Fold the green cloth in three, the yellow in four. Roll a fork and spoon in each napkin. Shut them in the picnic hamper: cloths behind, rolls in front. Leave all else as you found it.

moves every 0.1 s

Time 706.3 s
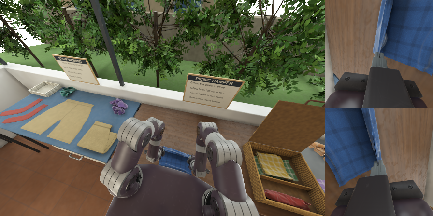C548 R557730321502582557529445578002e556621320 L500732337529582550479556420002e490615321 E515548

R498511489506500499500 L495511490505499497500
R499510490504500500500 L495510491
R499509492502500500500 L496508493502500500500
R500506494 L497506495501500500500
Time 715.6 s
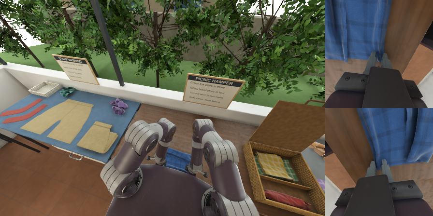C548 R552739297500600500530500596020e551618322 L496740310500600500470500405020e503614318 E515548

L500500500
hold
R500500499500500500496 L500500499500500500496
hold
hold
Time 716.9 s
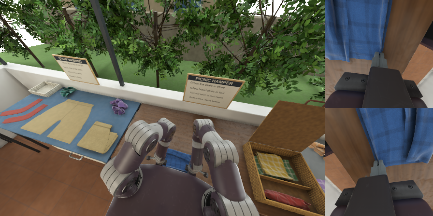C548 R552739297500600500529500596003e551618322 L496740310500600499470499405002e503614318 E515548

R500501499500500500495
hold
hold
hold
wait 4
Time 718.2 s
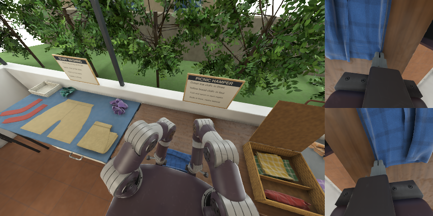C548 R552738297500600500530500596002e551617322 L496739311500600499470499405002e503613318 E515548

R501487503 L500488504
R502483505 L501484506
R502481508 L502481509
R503480510 L503480512
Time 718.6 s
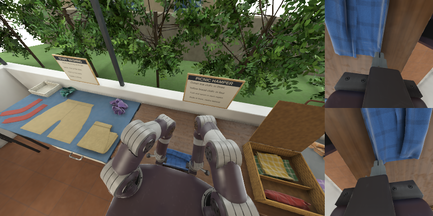C548 R553732299500600500530500596002e552610322 L497733313500600500470500405002e502606319 E515548

R503481512 L503481514
R503483514 L504482516
R504484515 L504484518
R505487517 L505487520
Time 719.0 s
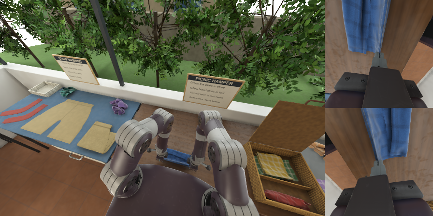C548 R554725305500600500529500596002e554600322 L499726320500600500470500405002e500598321 E515548

R505490518500501500500 L505490520
R505492519 L506492522
R506494521e503494499 L506494523e499495512
R506496521e506494501 L506496523e501498515
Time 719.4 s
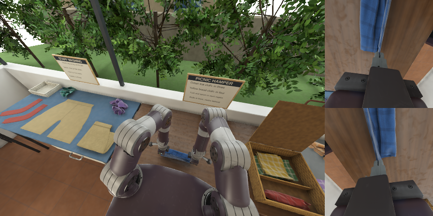C548 R557721314501600500530500595002e557595322 L501723330500600500470500405002e498595325 E515548

R506498521 L506498522
R505502520 L506502523
R505505519 L505505522
R505507518 L505507522
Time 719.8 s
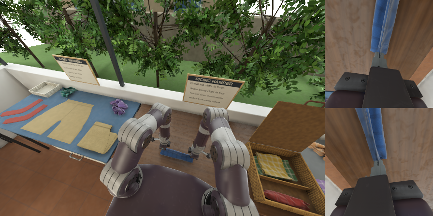C548 R559723322501600500530500595002e558597322 L504725339500600500470500405002e498598329 E515548

R505509517 L505509521
R504511516 L505511519
R504512513 L504511516
R503511510 L503511513
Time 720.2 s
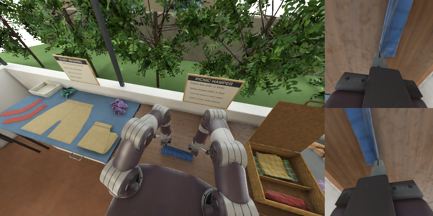C548 R561728329501600500530500595002e560602324 L506729348500600499470500405002e497604332 E515548

R502510508 L502510510501500500500
R501508505 L501507507
R501505502 L501505504
R501502500
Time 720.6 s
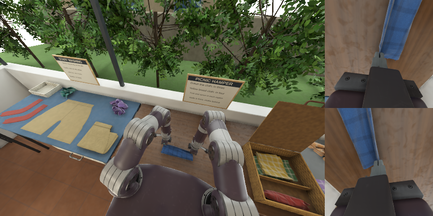C548 R562732332501600500530500595002e561605325 L507733351500600500470500405002e497608333 E515548

R500500499
hold
hold
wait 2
L499498500
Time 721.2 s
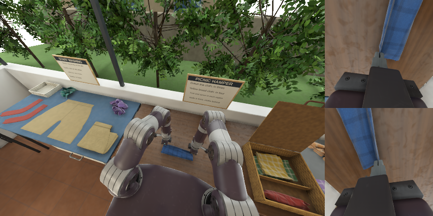C548 R562732333501600500530500595002e561606325 L507733351500600500470500405002e497608333 E515548

R500499498 L499497500
hold
R500500497
hold
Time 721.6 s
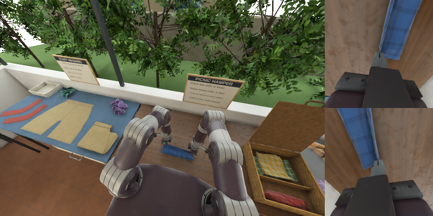C548 R562732332501600500530500595002e561606325 L507733351500600500470500405002e497608333 E515548

hold
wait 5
R500500499 L500500500
R500502499 L500502502
R501504500 L500504504
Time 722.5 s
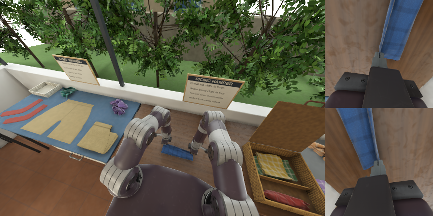C548 R562733333501600500530500595002e561606325 L507733352500600500470500405002e497608333 E515548

R501506502 L501506505
R501508503 L502508506
R502510502 L502510506
R502510502 L501509507
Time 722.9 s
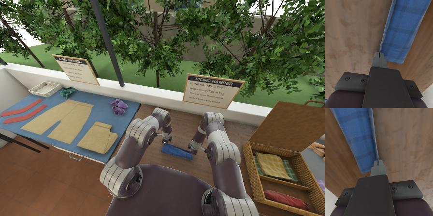C548 R563737334500600500530500595002e561610326 L508737355500600500470500405002e497613334 E515548

R501508501 L501508505
R500506500 L500506503
R500503499 L500503502
R500501498
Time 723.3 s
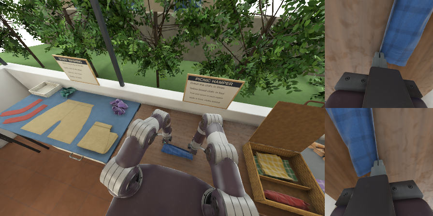C548 R563739335500600500530500595002e561613326 L508740356500600500470500405002e497616335 E515548

R500500497500500500500
hold
hold
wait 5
R500499499500500500510 L500499501500500500510
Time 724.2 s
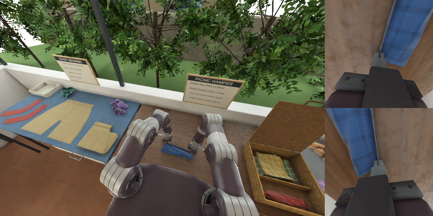C548 R563739335500600500530500595002e562613326 L508740356500600500470500405002e497616335 E515548

R500498500500500500507 L500499502500500500507
R501495501 L500495503
R501491501500500500511 L500491502500500500510
R501487501 L500487501
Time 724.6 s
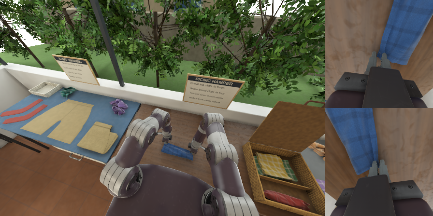C548 R563737336500600500530500595018e562612326 L509738358500600500470500405018e497615335 E515548

R500486499 L499486501
R500490499 L499491500
L500496499
hold
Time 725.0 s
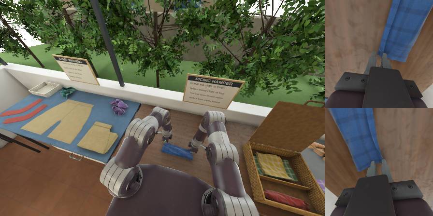C548 R564734337500600500530500595018e562608326 L509735358500600500470500405018e497612335 E515548

hold
hold
L499499499
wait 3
R499494497500500500508 L498494497500500500508
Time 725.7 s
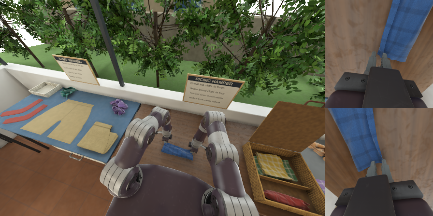C548 R564734337500600500530500595018e562608326 L508734358500600500470500405018e496612335 E515548

R499488494500500501531e500490494 L496489494500500500531
R497484489 L493485487
R496484483501501501521 L491484481500500500521
R495488479 L489488476
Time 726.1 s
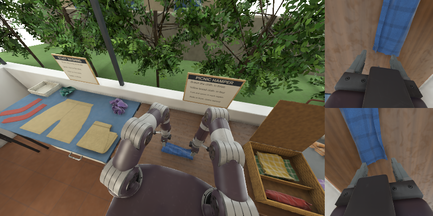C548 R563725332500600500531500595071e562600325 L505726352501600500470500405070e495602333 E515548

R495496476501500501508 L488496472500500500508
R495499479 L491498477
R497500484 L494499484
R498500491 L497500492
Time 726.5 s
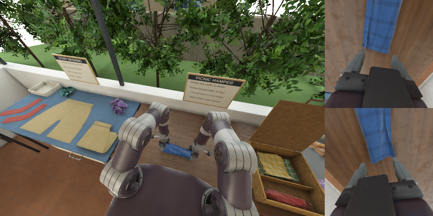C548 R561725326500600501531499595079e560599318 L502726344500600500470500405078e495599332 E515548

Re500503482
Re500503484
R500499499
Re501502490
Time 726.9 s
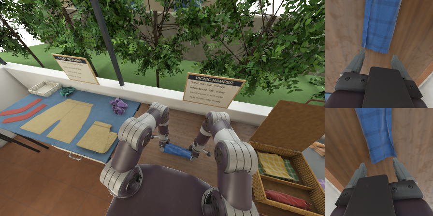C548 R561725325500600501531500595079e560599317 L502726344500600500470500405078e495599331 E515548

Re501502490
R500499499500500500500
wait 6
R499504498 L499503498
R498508496500500499500 L498508497
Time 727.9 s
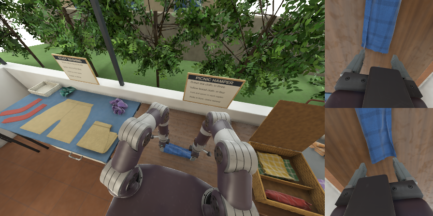C548 R561725325500600501531500595079e560599318 L502726344500600500470500405078e495600331 E515548

R497514495 L498514496
R497519496500500499489 L498519495500500500492
R498522497 L499522496
R499521498 L499522498
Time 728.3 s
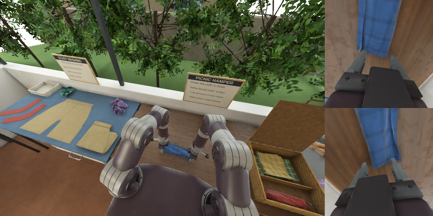C548 R560733324501600500531500595068e559607319 L501734343500600500470500405070e496607332 E515548

R500516498 L500516499
R500509499 L500509499
R500504499 Le498505497
hold
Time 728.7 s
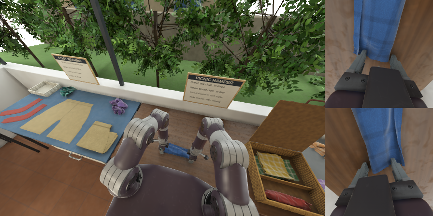C548 R560738324501600500531499595067e559611319 L501739342500600500470500405070e496612331 E515548

hold
L500500500
hold
hold
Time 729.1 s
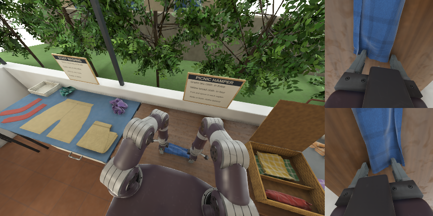C548 R560737324501600501531499595067e559611319 L501739343500600500470500405070e495612331 E515548

R499500499500500500495 L500499499500500500492
hold
hold
hold
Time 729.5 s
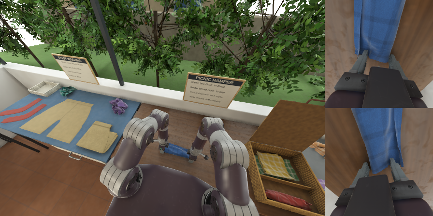C548 R560737324501600501531499595063e559611319 L501739342500600500470500405062e495612331 E515548

R500500499499500500493 L499499499500500500493
hold
hold
R500500498500500500500 L500499500
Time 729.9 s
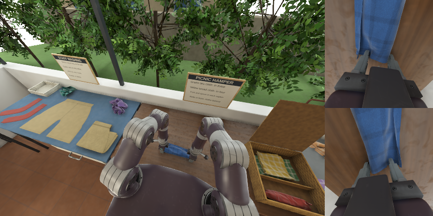C548 R560737324501600500531499595056e559611320 L501739342500600500470500405055e495612331 E515548

hold
hold
hold
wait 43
R499500499500500500493 L500499499500500500490
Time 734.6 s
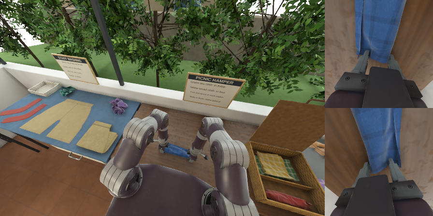C548 R560737324501600501531499595056e559611319 L501738343500600500470500405055e495612331 E515548

L500499499500500500490
R500500498 L500499499500500500503
R500500498499500500497
hold
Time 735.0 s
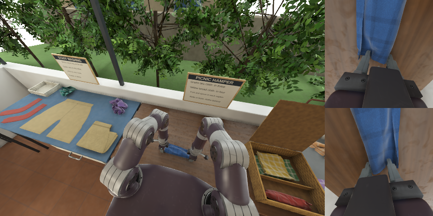C548 R560737324501600501530499595046e559611320 L501738343500600500470500405048e495612331 E515548

hold
R500500498500500500500
hold
hold
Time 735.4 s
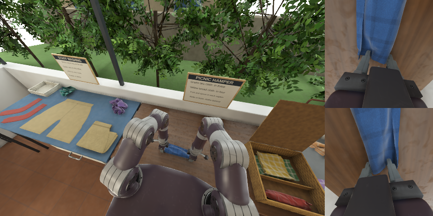C548 R560737324501600501530499595046e559611320 L501738343500600500470500405048e495612331 E515548

R499500499500500500503
hold
R500500499500500500497
hold
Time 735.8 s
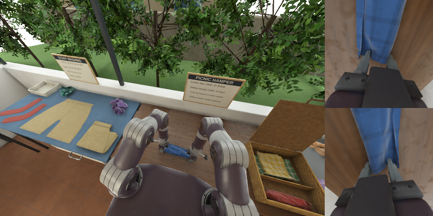C548 R560737324501600501530499595046e559611320 L501738343500600500470500405048e495612331 E515548

hold
hold
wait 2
R500500499499500500503
hold
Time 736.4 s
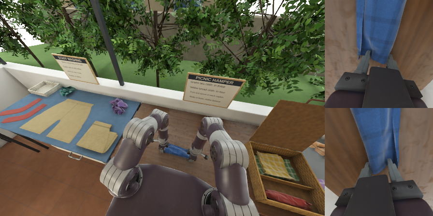C548 R560737324501600500530499595049e559611320 L501738343500600500470500405048e495612331 E515548

hold
hold
R500500498500500500497
hold
hold
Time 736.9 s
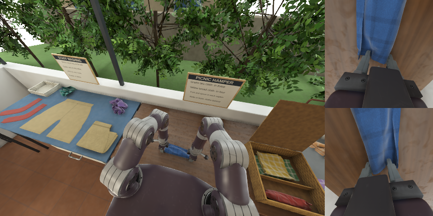C548 R560737324501600500530499595046e559611320 L501738343500600500470500405048e495612331 E515548

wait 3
R499500499500500500503
hold
R500500499500500500497
hold
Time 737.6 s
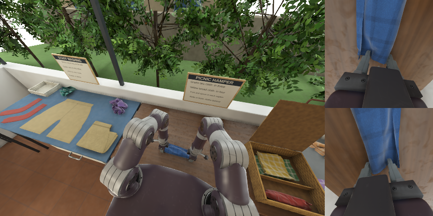C548 R560737324501600501530499595046e559611320 L501738343500600500470500405048e495612331 E515548

hold
hold
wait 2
R500500499500500500503
hold
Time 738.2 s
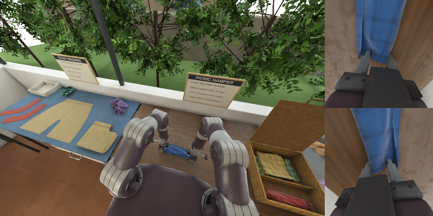C548 R560737324501600501530499595049e559611320 L501738343500600500470500405048e495612331 E515548

hold
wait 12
R499500499500500500492 L500500499501500500492
hold
hold
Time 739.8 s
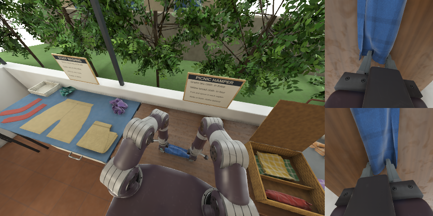C548 R560737324501600501530499595041e559611320 L501739343500600500470501405040e496612331 E515548

hold
R500500499499500500494 L499499499500500500495
hold
hold
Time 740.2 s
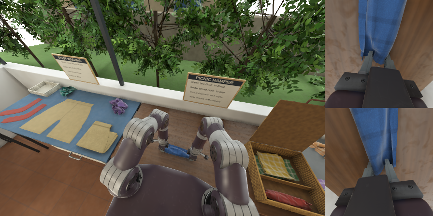C548 R560737324501600500530499595035e559611320 L501738342500600500470501405035e496612331 E515548

hold
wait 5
R500500498500500500494 L500499499500500500494
hold
R499500499 L501499499
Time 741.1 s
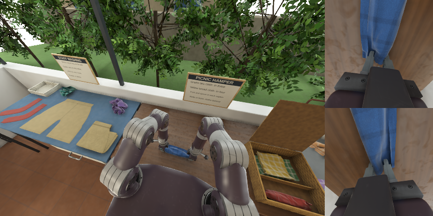C548 R560737324501600500530499595029e559611320 L501738342500600500470500405029e496612331 E515548

hold
R499500499500501500495 L500499500500500500494
L500499500
hold
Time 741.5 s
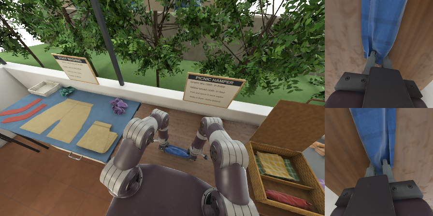C548 R560737324501600500531499595024e559611320 L501738343500600500470500405023e496612331 E515548

hold
R500500499500500500494 L500500499500500500494
R499500499 L501500499
hold
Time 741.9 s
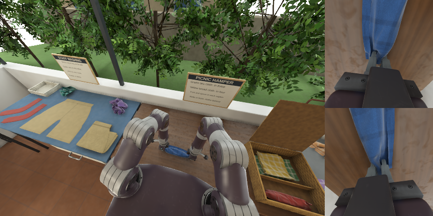C548 R560737324501600500531499595018e558611320 L502738343500600500470500405017e496612331 E515548

L500499499
R500500499500500500494 L500499499500500500494
hold
R499500499
hold
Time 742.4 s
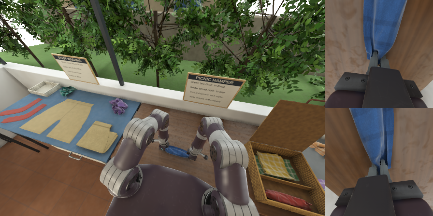C548 R559737324501600500531499595013e558611320 L502738342500600500470500405012e496612331 E515548

hold
R500500499500500500494 L500499499500500500494
R500500499500500500494 L500499499500500500494
hold
L500500499
hold
